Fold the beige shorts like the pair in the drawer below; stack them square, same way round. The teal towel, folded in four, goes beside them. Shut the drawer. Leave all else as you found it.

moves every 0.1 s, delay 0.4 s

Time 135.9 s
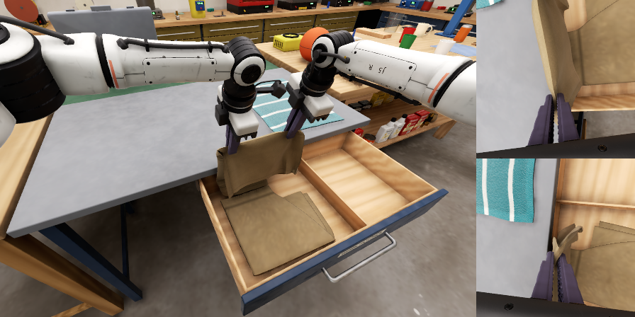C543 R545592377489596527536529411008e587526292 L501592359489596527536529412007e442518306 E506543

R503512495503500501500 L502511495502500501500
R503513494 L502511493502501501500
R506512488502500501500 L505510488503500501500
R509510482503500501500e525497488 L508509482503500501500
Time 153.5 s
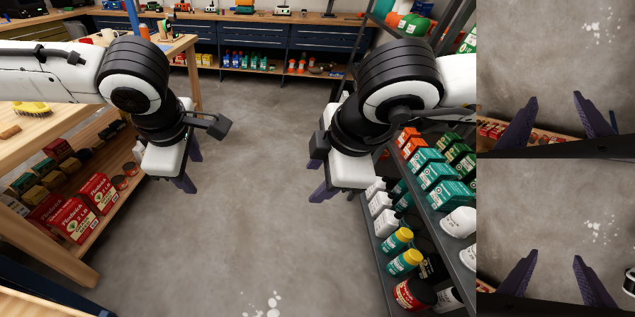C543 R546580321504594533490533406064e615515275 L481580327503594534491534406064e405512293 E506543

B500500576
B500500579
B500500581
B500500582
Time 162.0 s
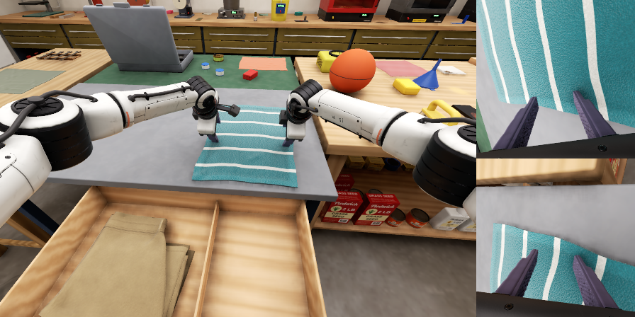C543 R550608398505585552492552415063e577540295 L485607404505585552492552415064e440537308 E506543

R498507473487500501500 L497508474487500501500
R498507474487500501500 L497508474487500502500
R498507475488500501500 L498508474487500502500
R498507476489500501500 L498508476488500501500
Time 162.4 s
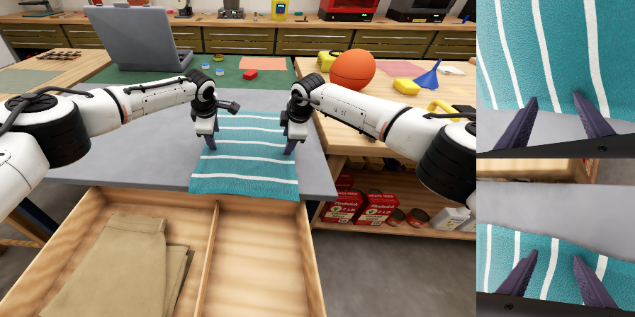C543 R549609387503593536491536407063e577539295 L485609393503593536491536407064e440537308 E506543

R499507477489500501500 L498508477489500501500
R498507479490500501500 L498507479490500501500
R498506481491500501500 L498507481491500501500
R498506483492500500500 L498506483493500501500
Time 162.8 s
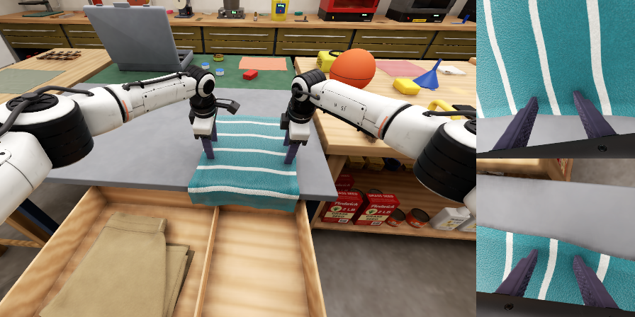C543 R548611376502598519491519402064e576539295 L483611383502598518491519402064e442537308 E506543

R498505486493500500500 L499506485494501501500
R499504492 L499505491496501501500
hold
hold
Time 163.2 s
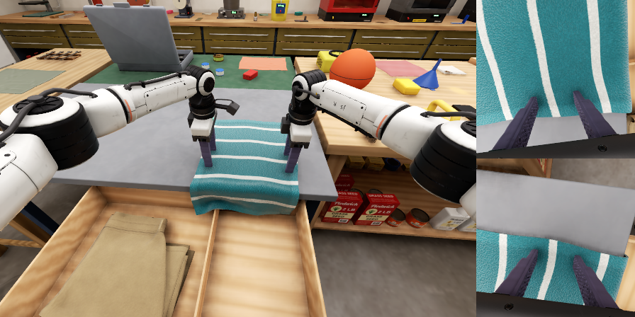C543 R547613368500600505491505401064e574540295 L483612374501600505491505401064e442538308 E506543

hold
hold
hold
hold
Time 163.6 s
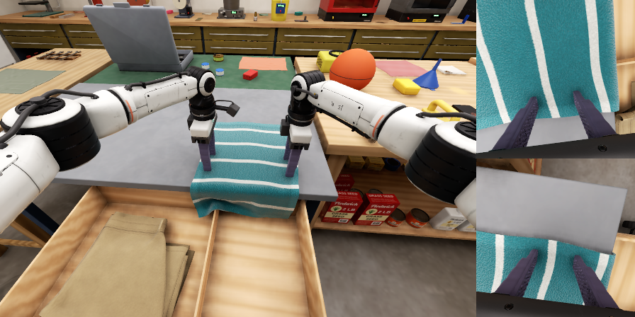C543 R546613365500600501491501400064e574540295 L482613372500600501490501400064e443538308 E506543

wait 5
R500503499499500500497 L500504499499500500497
hold
hold
R501503500500500500497 L500504499500500500508
Le498498500
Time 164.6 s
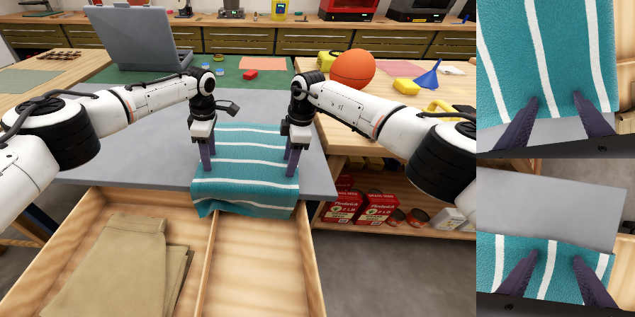C543 R546613365500600500491500400064e573540295 L482613372500600500490500400064e443538308 E506543

R500503500500500500497 L499504499500500500497
hold
R501503500500500500497
L500504500499500500497
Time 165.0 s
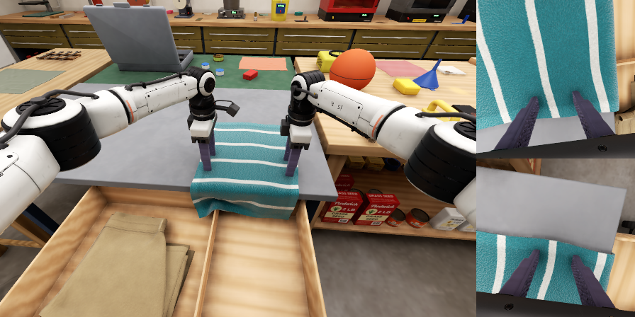C543 R546613365500600500491500400058e574540295 L483613372500600501491501400062e443538308 E506543

R501503500500500500497
L500504500500500501497
R500503501500500500497
L500504500500500500497
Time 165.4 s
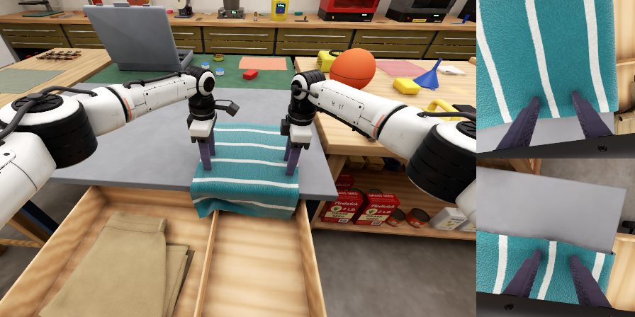C543 R546613365500600501491501400052e574540295 L482612371500600500491500400055e443537308 E506543

R500503500500500500497
L500504500500500500497
R501503501499500500497
L499504500500500500497
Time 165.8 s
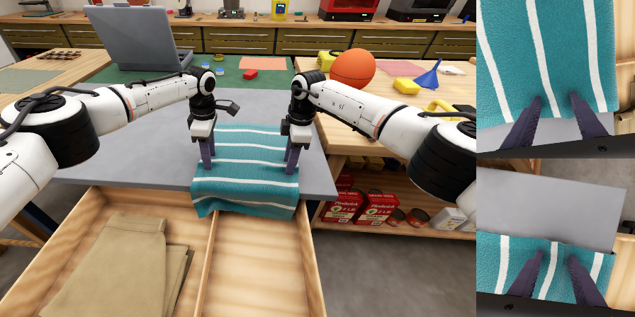C543 R546613365500600501491501400046e574540295 L482612371500600500491500400050e443537308 E506543

R500503500500500500497
L500504500500500500497
R501503500500500500497
L500504500500500500497
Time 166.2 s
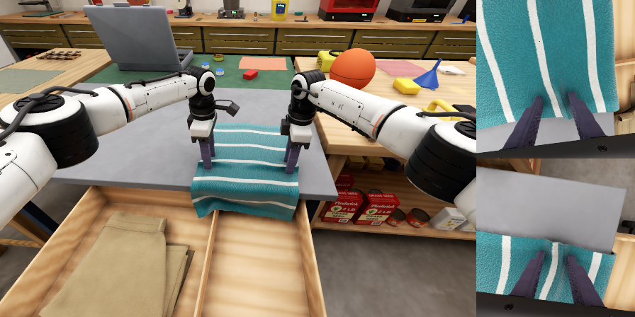C543 R547613365500600500491500400041e573540295 L482612371500600501491501400044e443537308 E506543

R500503500500500500497
L499504500499500501497
R500503500500500500497
L500504500500501500497
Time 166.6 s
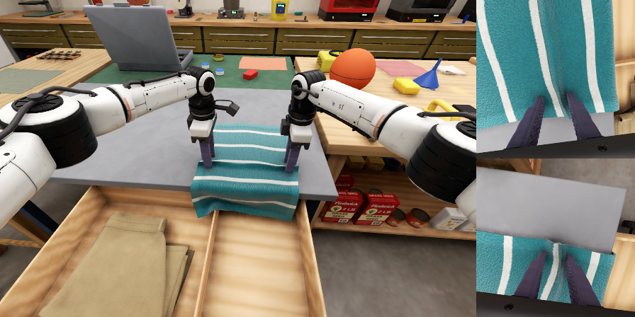C543 R546613365500600501491501400035e574540295 L483612371500600501491501400039e442537308 E506543

R501503501499500500497
L499504501500500500497
R500503500500500500497
L500504500500500500497
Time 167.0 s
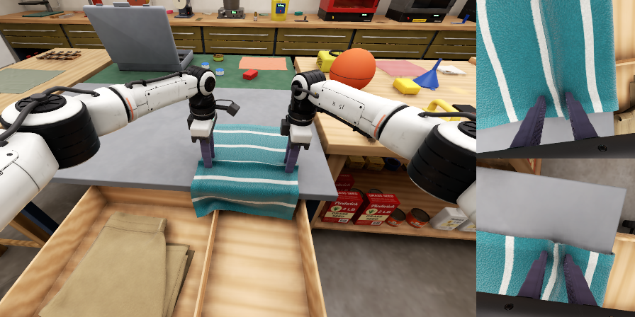C543 R546613365500600501490501400029e574540295 L482612371500600500491500400033e443537308 E506543

R501503500500500500497
L500504500500500500497
R500503500500500500497
L499504500499500501497
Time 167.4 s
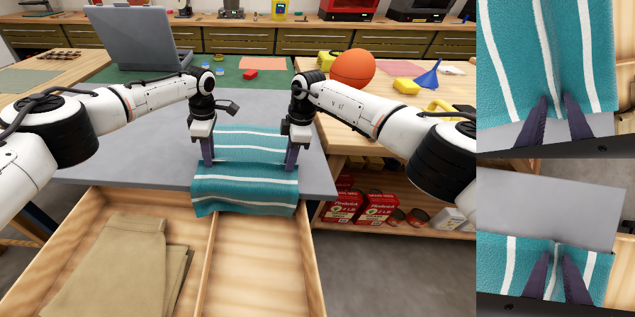C543 R546613365500600501490501400023e574540295 L482612371500600501491501400028e442537308 E506543

R500503501499500500497
L500504500500500500497
R501503500500500500497
L499504500500500500497
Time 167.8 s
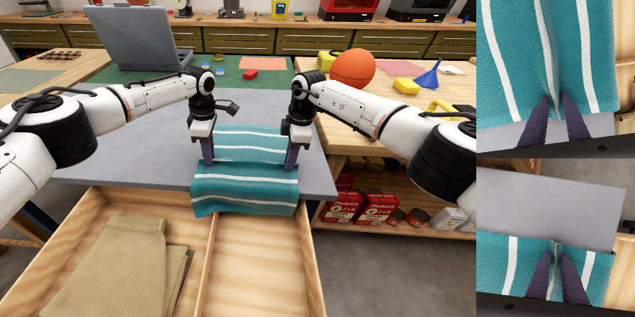C543 R546613365500600501490501400018e575540295 L482612372500600500491500400022e443537308 E506543

R501503500500500500497
L499504500499500501497
hold
L500504499500500500497
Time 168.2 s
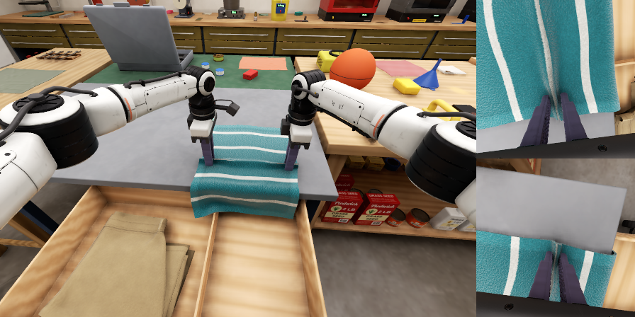C543 R546613365500600501490501400012e574540295 L482612372500600501491501400017e442537308 E506543

hold
L499504500499500500497
hold
hold
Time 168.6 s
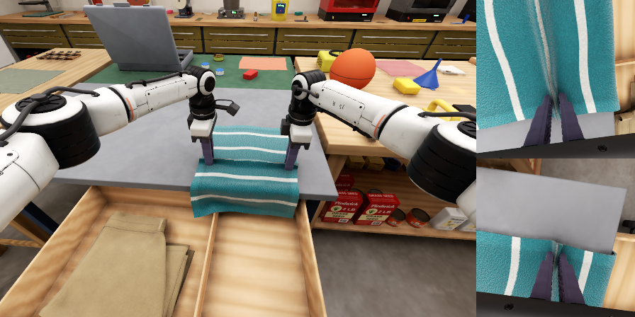C543 R546613365500600501490501400010e574540295 L482612371500600501491501400012e443537308 E506543

hold
hold
hold
R500503500499500500495
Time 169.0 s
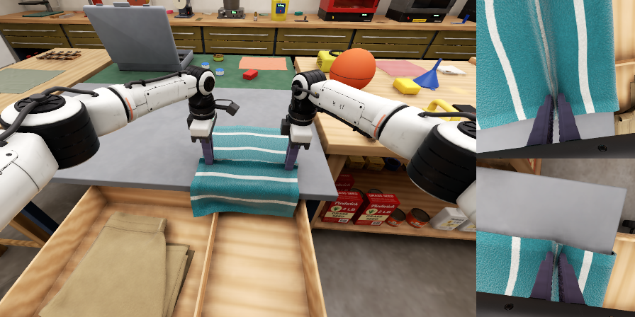C543 R546613365500600501490501400010e574540295 L482612372500600500491500400009e443537308 E506543

R500503500499500500495
R501503500500500500495
hold
hold
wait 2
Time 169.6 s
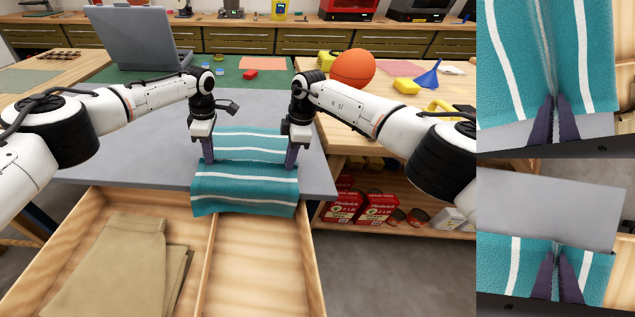C543 R546613365500600500490500400010e574540295 L482612372500600500491500400009e443537308 E506543

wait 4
R501496500500499499500 L499497500501500501500
R501489500501499499500 L499489500502500501500
R501484501502500500500e511486498 L499484501502500500500
R501481501503500500500e511485499 L500481501503500499500
R501475503504500500500e512487499 L500475502504500500500
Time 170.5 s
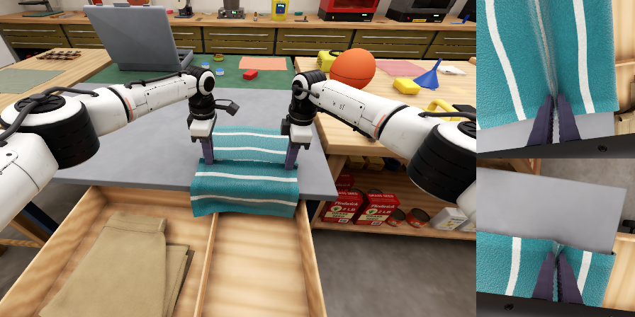C543 R546612365500600501490501400007e575539295 L482612371500600500491500400009e442537308 E506543

R501469504505500499500 L500469504505500500500
R502466505505500499500 L501467505505500499500
R501467505505500500500 L500468505505500499500
R501467505506500500500 L501467506506500500500
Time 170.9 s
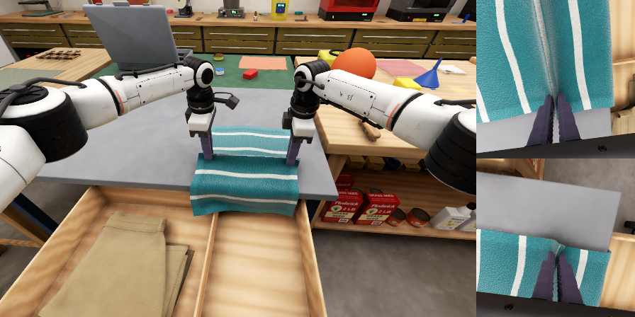C543 R547605365500600505491505401007e580533294 L482604372500600505491505401009e438531308 E506543

R502467505506500499500 L501466506506500500500e496479497
R502466505506500499500 L500466505505500500500e496481496
R501467506506500499500 L500467505505500500500e498484497
R502471508506500499500 L501472508506500500500
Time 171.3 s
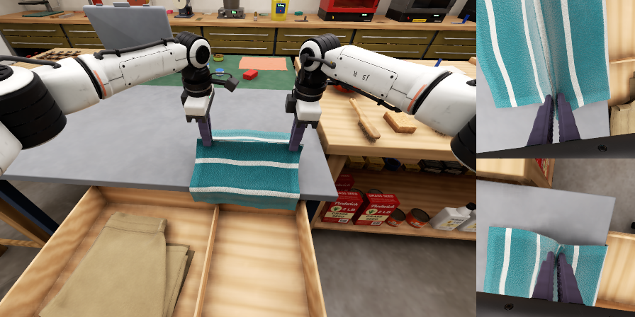C543 R547590367501599513490513401007e584526293 L483590374501599513491513401009e434525307 E506543

R503475510506500499500 L503475510507500499500
R503477511507500499500 L503476511507500499500
R502477511507500500500 L502477511507500500500
R503476511507500500500 L502476511507500500500
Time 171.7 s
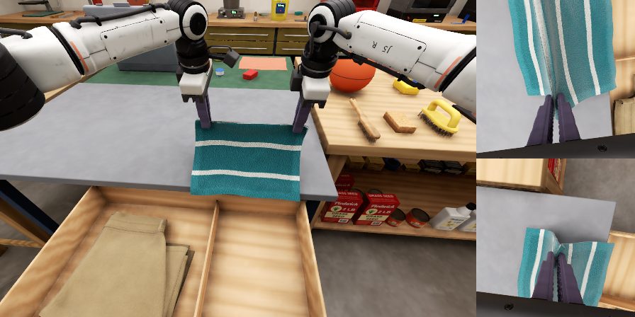C543 R548576370502598522491522403007e585520292 L483576376501598521491521403009e433518305 E506543

R503476512508500499500 L502476511507500499500
R502476512508500499500 L502476512507500499500
R502478512507500499500 L502478513507500499500
R504486517508500499500 L503487517508500500500
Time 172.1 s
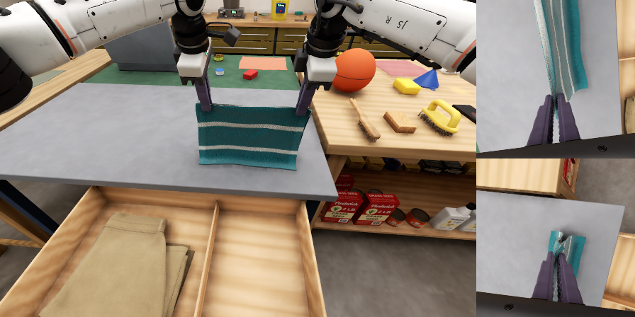C543 R549565375503595531491531405007e585515291 L484565381502595531491531405009e434514304 E506543

R504495523509500499500 L504495523509500500500e506498500
R504500526510500499500 L505499526509500499500
R504500527510500499500 L504499526509500499500
R504498526510500499500 L503499525510500499500
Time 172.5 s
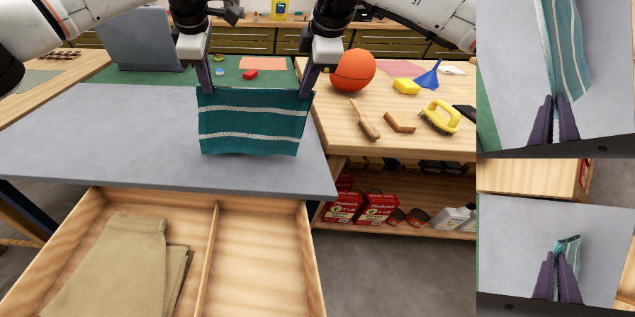C543 R550555380504591541491541409007e585512290 L485555387504591541492541409009e435511304 E506543

R504498526510500499500 L504499525510500499500
R505499525510500499500 L504499526509500500500
R505499525510500499500 L504499526510500500500
R504498526510500499500 L504498525510500499500
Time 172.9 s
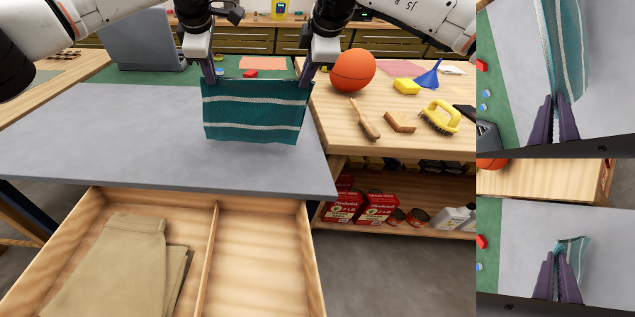C543 R552554391505585553492553416007e583514291 L487554398505585553492553416009e438512305 E506543

R503498524509500499500 L503498523509500499500
R503499515 L502498514
L501500505502500500500
R500498500502501500500
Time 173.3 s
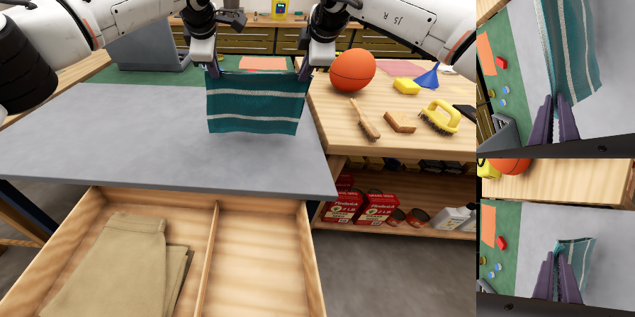C543 R554554403506576564493565424007e580517292 L489554409506576564493565424009e443515306 E506543

hold
hold
hold
hold
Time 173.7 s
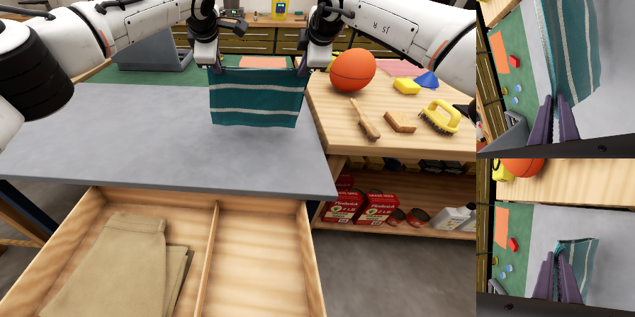C543 R555554408506572569494569428007e578518293 L490554414506572569493569428009e445517306 E506543

hold
hold
hold
hold
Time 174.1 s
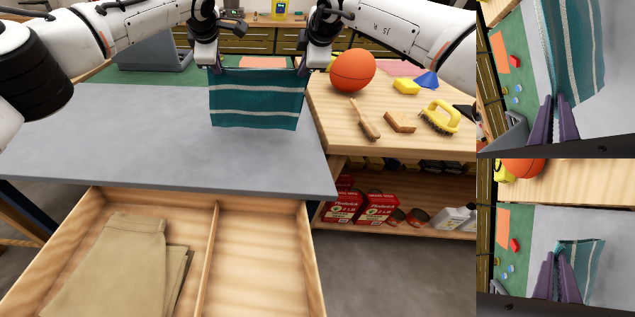C543 R554553408507572569493570429007e579518293 L490554414506572569493569428009e444517306 E506543

hold
hold
hold
hold
